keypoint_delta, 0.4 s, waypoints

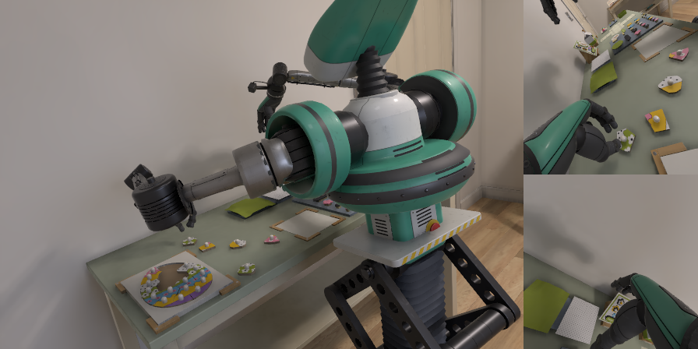R -11 231 1334, 0 100 0, -51 0 86, 96, tips 15 -12 123, 21 106 124, 4 106 125, -13 107 122, -28 104 102. L -320 440 1066, 0 100 -1, -63 -1 -77, 17, tips 15 -31 125, 23 -63 125, 7 -63 125, -10 -40 66, -21 -39 59. Base. Camera 1354, -5 28 96, 99 17 0

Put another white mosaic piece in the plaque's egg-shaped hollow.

L500540499503501503497501497t500500500i500500500m500499500r500500500l500500500 B500500500
